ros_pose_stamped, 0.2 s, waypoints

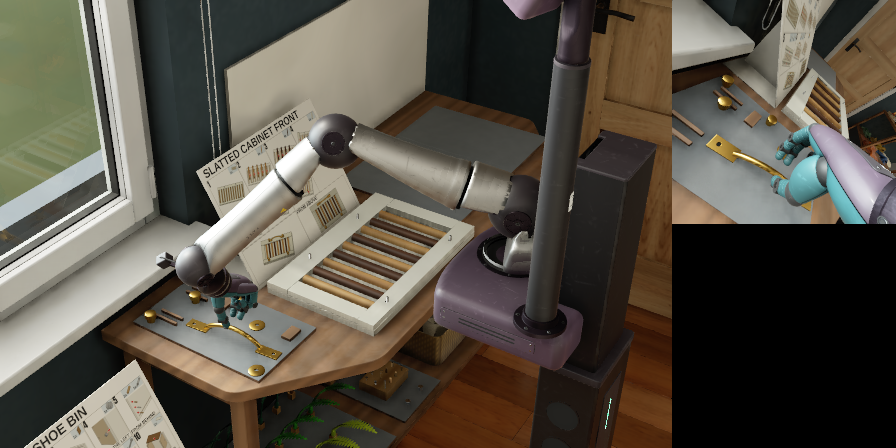R 574 220 66, 0 0 -100, 8 -100 0, 22, tips 15 28 124, 24 65 125, 6 65 125, -10 40 66, -21 39 60. Base. Camera -540 1453 1382, 47 -69 -55, -83 -56 -1
pose: {position: {x: 0.5744, y: 0.2202, z: 0.0661}, orientation: {x: -0.999, y: -0.042, z: 0.001, w: 0.000}}
gripper: {position: 0.0220}
thumb: {thumb_x: 0.0152, thumb_y: 0.0282, thumb_z: 0.1240}
index: {index_x: 0.0240, index_y: 0.0653, index_z: 0.1254}
middle: {middle_x: 0.0062, middle_y: 0.0652, middle_z: 0.1251}
ring: {ring_x: -0.0098, ring_y: 0.0400, ring_z: 0.0662}
little: {little_x: -0.0214, little_y: 0.0389, little_z: 0.0599}
base: {forward: 0.0000, left: 0.0000, turn_left: 0.000}

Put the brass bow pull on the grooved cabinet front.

pose: {position: {x: 0.5744, y: 0.2206, z: 0.0612}, orientation: {x: -0.999, y: -0.038, z: 0.001, w: 0.000}}
gripper: {position: 0.0223}
thumb: {thumb_x: 0.0153, thumb_y: 0.0280, thumb_z: 0.1241}
index: {index_x: 0.0240, index_y: 0.0655, index_z: 0.1254}
middle: {middle_x: 0.0059, middle_y: 0.0654, middle_z: 0.1249}
ring: {ring_x: -0.0098, ring_y: 0.0400, ring_z: 0.0663}
little: {little_x: -0.0211, little_y: 0.0389, little_z: 0.0600}
base: {forward: 0.0000, left: -0.0001, turn_left: 0.000}
